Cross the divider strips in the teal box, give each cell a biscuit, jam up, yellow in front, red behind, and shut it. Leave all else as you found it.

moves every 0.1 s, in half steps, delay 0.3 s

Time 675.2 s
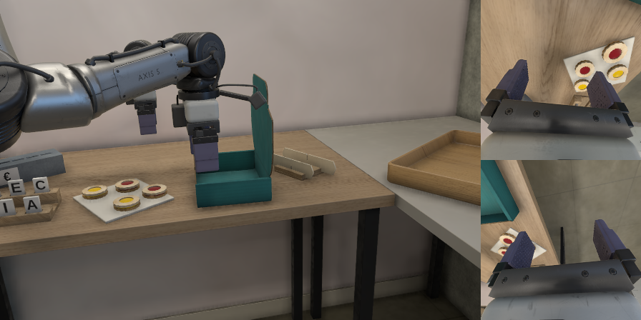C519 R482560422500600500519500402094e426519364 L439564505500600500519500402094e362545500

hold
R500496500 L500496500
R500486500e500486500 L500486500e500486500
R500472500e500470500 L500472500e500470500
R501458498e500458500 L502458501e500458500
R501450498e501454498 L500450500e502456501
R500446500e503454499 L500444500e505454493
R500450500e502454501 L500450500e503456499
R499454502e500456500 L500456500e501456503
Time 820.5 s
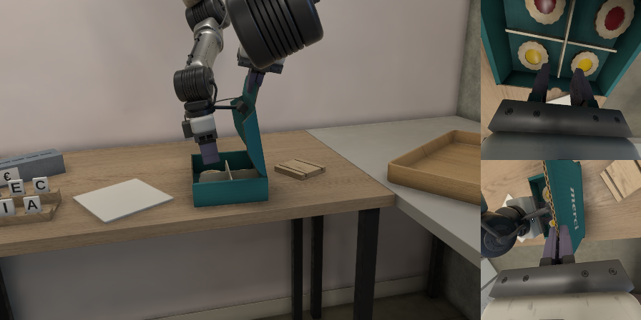C519 R505538480473591531596524513002e512501385 L480579482515599502513500401034e478497554

Le476510506
Le446524512
Le422532514
Le416534509
Le416530503
Le416528497
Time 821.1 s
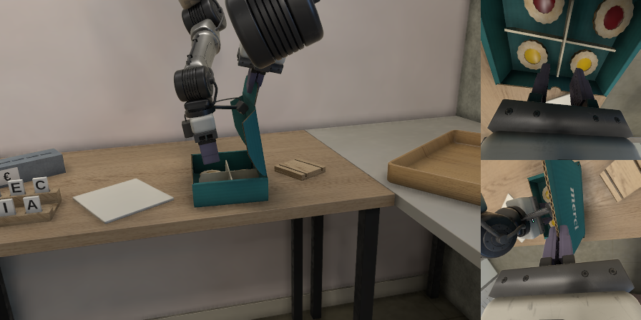C519 R505538480473591531596524513002e512501385 L480579482514599502513500401034e469501556

Le416526490
Le416524484
Le418520478
Le421516473
Le423514467
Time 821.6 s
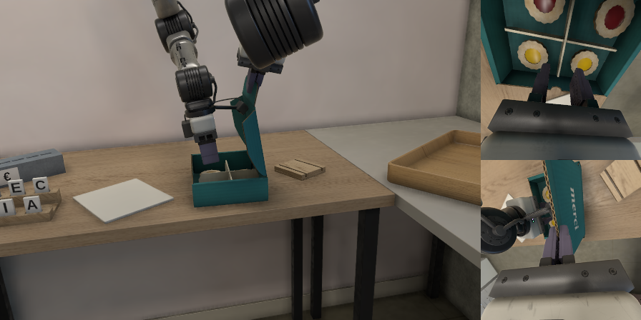C519 R505538480473591531596524513002e512501385 L480579482514599502513500401034e448508554

Le433510469
hold
hold
hold
hold
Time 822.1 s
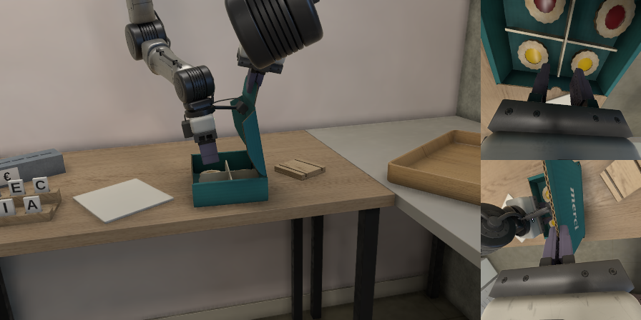C519 R505538480473591531596524513002e512501385 L479579482514599502513500401034e431511548

hold
hold
L500496496497502501500e491502495
L500490487494506500500e482502491
L501482479490510498500e473502486
L505476474486512497500e466502483
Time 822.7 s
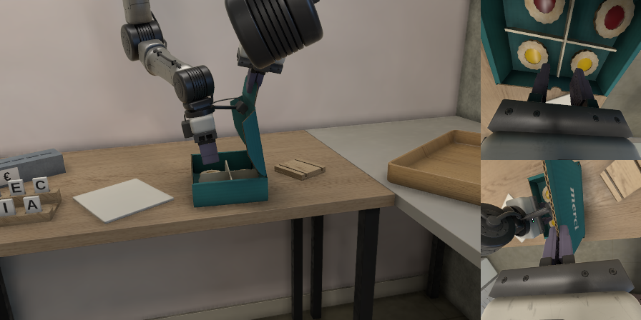C519 R505538480473591531596524513002e512501385 L480579482514599501512499401034e431511547

L508468473482516496500e455502479
L511462476479518492500e446500473
L513458483481520489500e436496470
L517456494483522483500e430492465
L518454509486522480500e424488463
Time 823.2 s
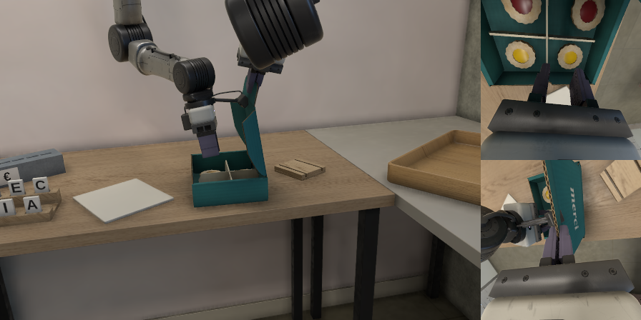C519 R505538480473591531596524513002e512501385 L481572476517598486500486401034e421511543

L516454525492522476500e420484464
L514456543497520473500e418478463
L508460558504520472500e417474465
L501464573510518472500e419468466
L492468585517518472500e421464466
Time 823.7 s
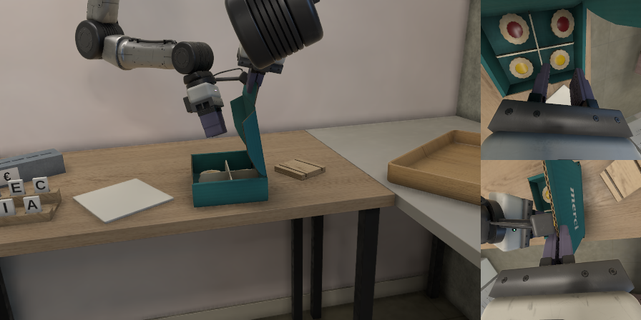C519 R505538480473591531596524513002e512501385 L485560480530591472478478405034e402508534

L484470590522516474500e425460468
L477474590525516477500e432460470
L474476586529516481500e440462473
L473478578529514485500e449466477
L475480567526512488500e458470480
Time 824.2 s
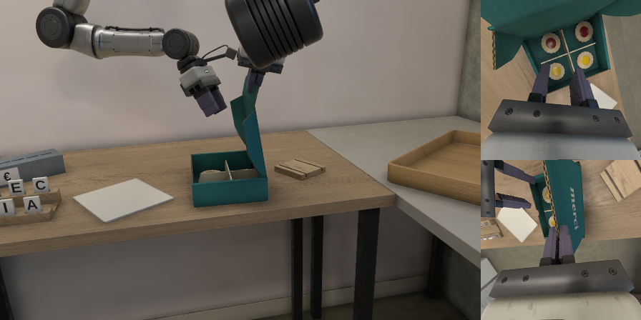C519 R505538480473591531596524513002e512501385 L483553498545587478462496408034e386501527

L479482552520510492500e468474484
L484486537515506495500e479480488
L490492522510504497500e488488493
Le495496496
L499500502502500501500
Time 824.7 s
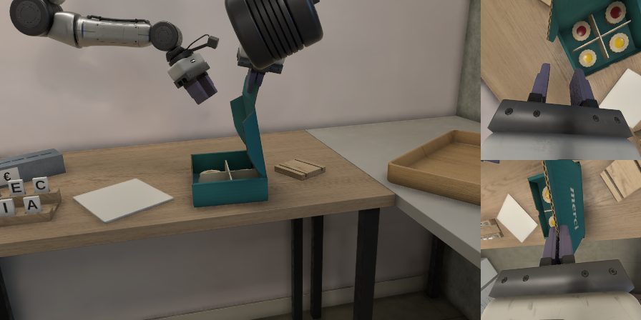C519 R505538480473591531596524513002e512501385 L477547516552585491452521415034e372491522

hold
hold
R496500500500500494500 L507502494500500500490
R494498500502500484500 L514504490
R488498498503500475500 L520506486
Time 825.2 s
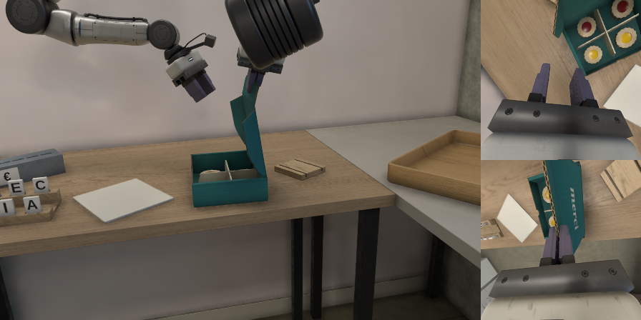C519 R505538480473591531596524513002e512501385 L476547518552585493452523415034e372491521

R486500497505500470500 L518506487
R484500498504500465500 L512504492
R482502497504500465540
R481502499504500467540
R484502498504500472540
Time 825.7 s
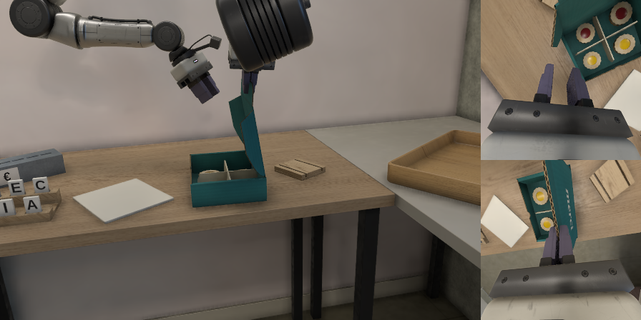C519 R503538480490594533599505513002e509502383 L480548515553585493452523415024e375493519

R485502499503500475540
R486504497503500482540
R485504499502500484535
R486504497501500485500
R484504498502500488500
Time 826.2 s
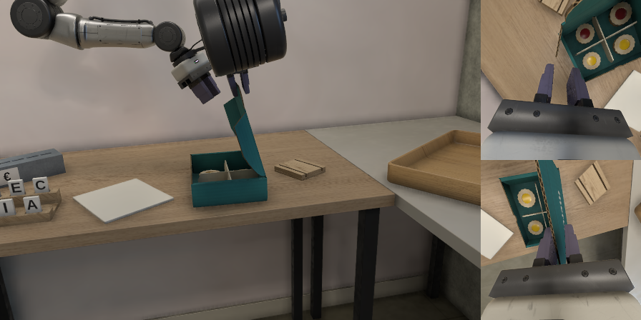C519 R499538479515592536597479513020e501503382 L480548515552585493452523415024e375494518

R484504498502500490500
R485506499502500490500
R487506500501500492500
R490504498500500494500
R493502497500500496500
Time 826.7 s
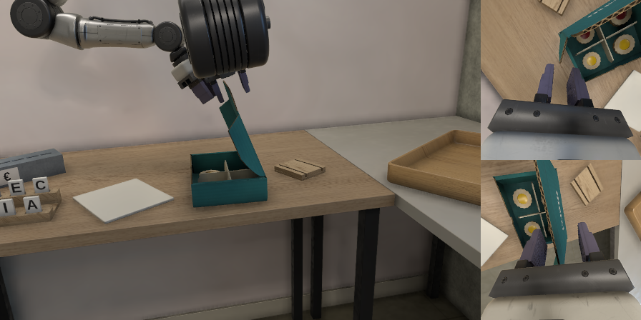C519 R495539479525589538594468512050e496504381 L480548515552585493452523415024e375494518

hold
hold
hold
R495482496
R492464488502502501500
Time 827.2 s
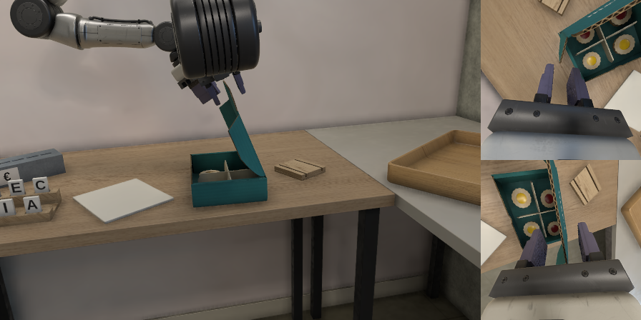C519 R493540479529588538593464512050e493504381 L480548515552585493452523415024e375493518

R488454474502508501500
R492458459504518501474
R498476435507536503500
R506500415513554505500
R508520409514564507500e453452419
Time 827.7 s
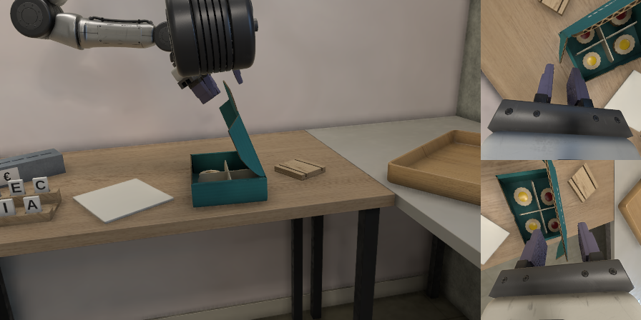C519 R491532474530587538593465506050e490503376 L480548515553585493452523415024e375493519

R505532419514566507500e452456435
R496550441515566506500e441474463
R485566460515564506500e432490488
R481566478511554504500e438502507
R485552490509540503500
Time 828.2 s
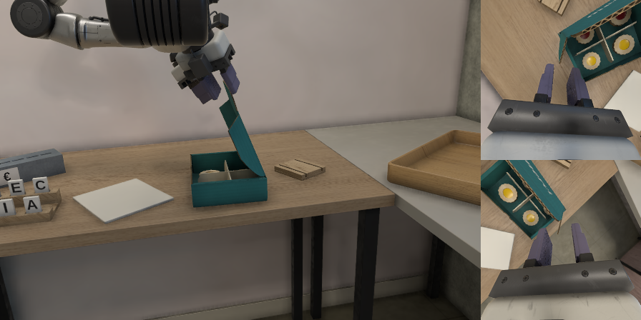C519 R492536455542586530587471459029e481494361 L480548515553585493452523415024e375493519

R491530497506522502500
R496512499 L500500500
hold
hold
hold
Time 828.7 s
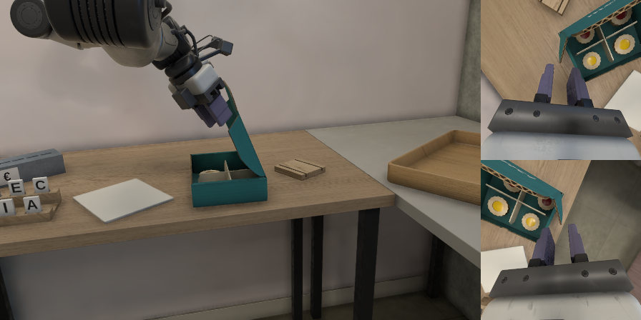C519 R489549451549585521567479429024e468493361 L480548515552585493452523415024e375493518

R507512503499500502492 L509514499500502500492
R517526506500498500500 L520528499502504501500
R522536508 L526536499501504503500
R522536508 L526538499501504503500
R519534507 L520536497
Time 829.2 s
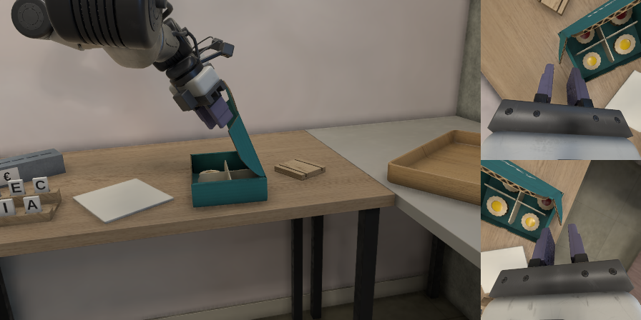C519 R490550451548585520568479429024e468494361 L481550515552585492451523416024e376494519

R514528507 L518528498
R507516503 L511516498
hold
hold
R500500500498500499484 L498500499500500500484
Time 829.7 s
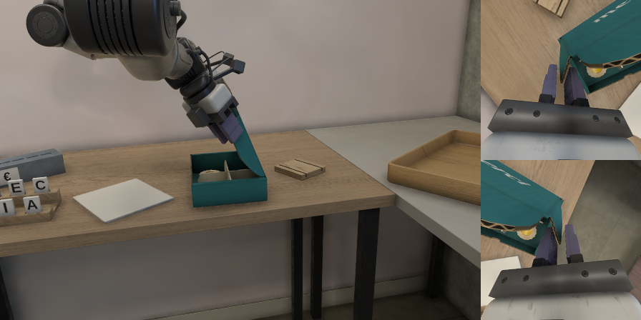C519 R495559453548585521568479430016e471497365 L487558514551586492449523417016e384499520

hold
hold
hold
hold
hold
hold
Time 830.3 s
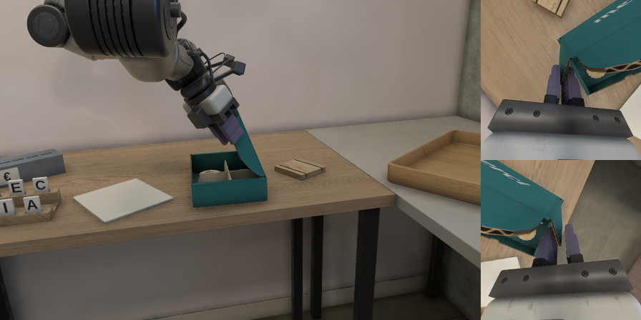C519 R495559453549585520568478430010e471497365 L487558514551586492449523417003e384499520

hold
Le500500511
Le500502528
Le504504542
R500500500502502501500 L500500500498498499500e503502537
R497500501504510501500 L499500497496490499500e498498506
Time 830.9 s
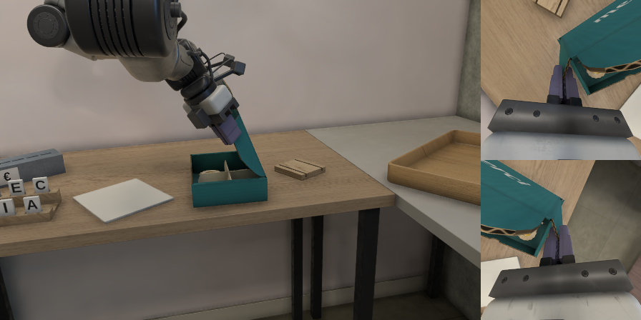C519 R495559453548585521568478430002e471497365 L487558514551586492449523417002e384499522

R494500504508522501500 L496502494492478499500
R490502509512534502500 L494502487485464499500
R489502513516542502500e453510528 L493504485484454498500
R493502514518548503500e452510531 L494504483482448497500
R493502514518548503500e451510535 L496502482482448497500
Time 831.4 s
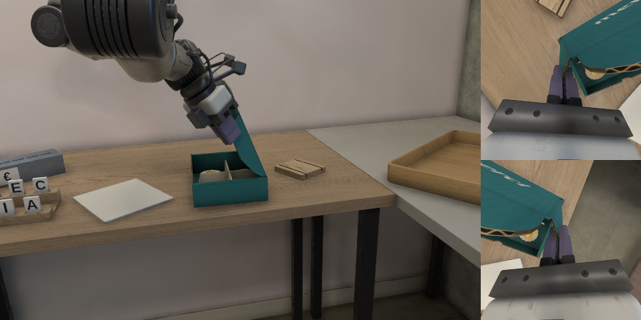C519 R494559454550585519561481423002e466498367 L486559513552585494458520412002e383499520

R494502517518548503500e449508539 L498502482482448497500
R494502517516544502500 L498502482482452496500
R491504512514534497500 L495506485486462493500
R487510506511524489500 L489510489490474486500e493480467
R482516502508512479500 L483518494498488478500
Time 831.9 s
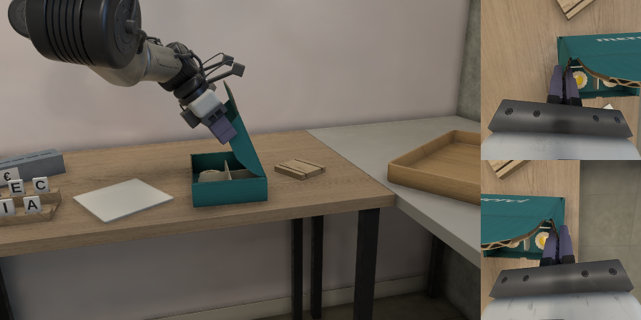C519 R492559458554583510524496403002e454500376 L485559509555584505501505400002e384493493

R477522498506504472500 L478522496502496471500
R475526497505500470500 L477526498503500469500
R478526496503500469500 L480526497503500469500
R479528499505500470500 L481528499503500469500
R482530497505500470500 L482530497503500469500
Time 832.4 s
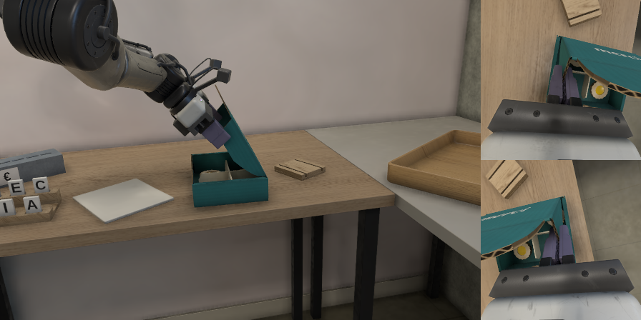C519 R488563459568573508510502401002e446499380 L482563506568573510517498401002e380489491

R484530498505500470500 L484530498505500470500
R485528499503500474500 L485528499504500472500
R490522498503500480500 L490522498501500479500
R494516500503500486500 L494514500501500485514
hold
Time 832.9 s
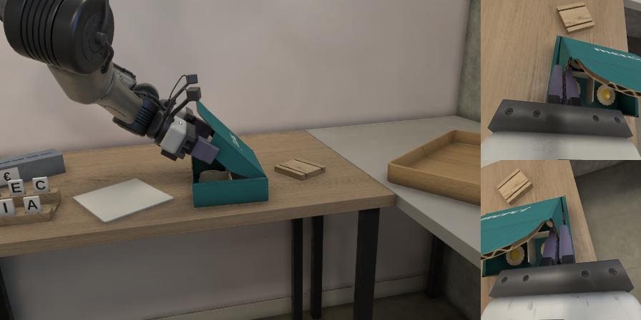C519 R483570458585551511511502401002e446502386 L477570506585551512516498401002e379490495

R500504500501500498500 L500502500
hold
hold
R500500500
L496498500
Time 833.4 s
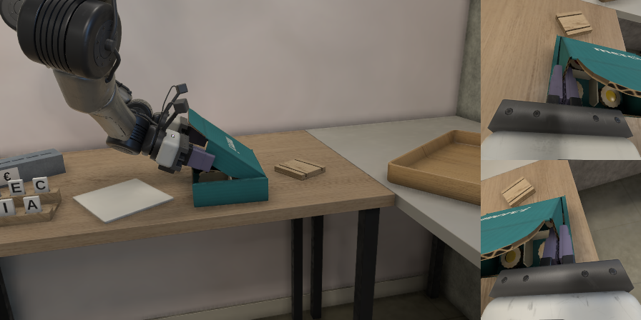C519 R482573458590543511511503401002e446503389 L476573506589543513515497401005e380492496

L482490497
L465480502501500503500
L458468521506504513500
L467458548510510525500
L491454571516518538500
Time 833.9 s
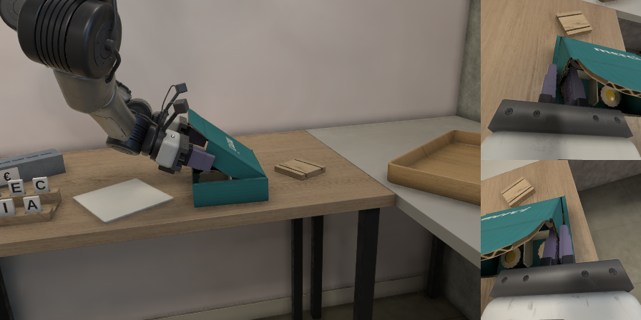C519 R482573458590543511511503401002e446503389 L473572505589543513515497401016e377489496

L507458573516520538500
L510474547510512525500e484504571
Le495504543
Le498502529
Le499502532
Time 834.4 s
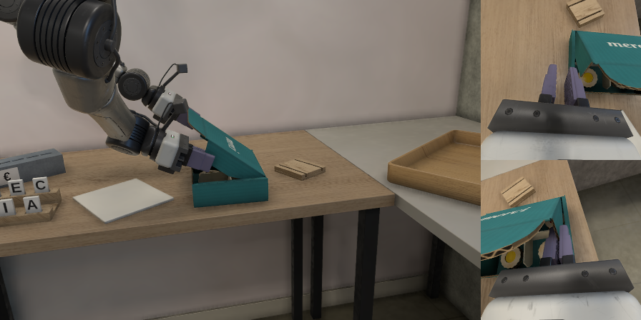C519 R482573458590543511511503401002e446503389 L469562519577563508503510401016e367485511

L501500503e499504536
Le500504540
Le502504548
Le503504555
Le507506562
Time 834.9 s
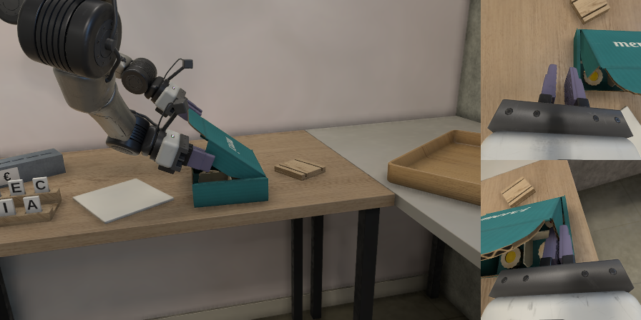C519 R482573458590543511511503401002e446503389 L469561519576565509502510401016e367486518

Le510508570
Le516508578
Le524508586
L500500500e533508589
L506498500502504505540e547510598
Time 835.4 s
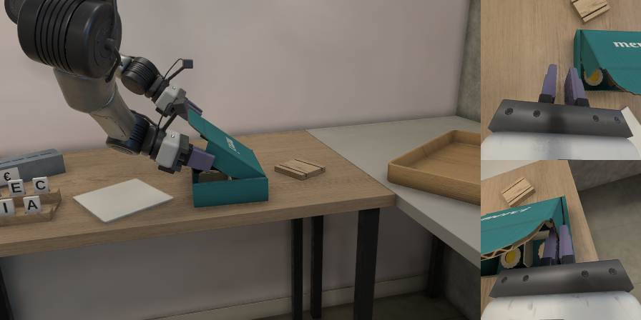C519 R482573458590543511511503401002e446503389 L469561519576565509502510401016e368487532

L518490504506514519540e571512618
L528484510511524534540e588512620
L537482509513532545540
L545484493514540554540
R501500503 L497502503500500500540
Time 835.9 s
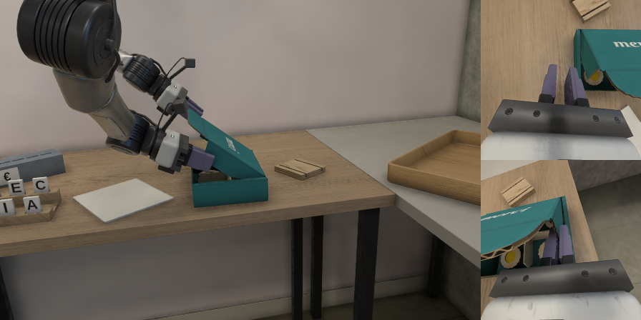C519 R482573458590543512512503401002e446503389 L472560520571570506496513401024e383490562

L499498504500500500540
L500498500500500500534
hold
L500500500
hold
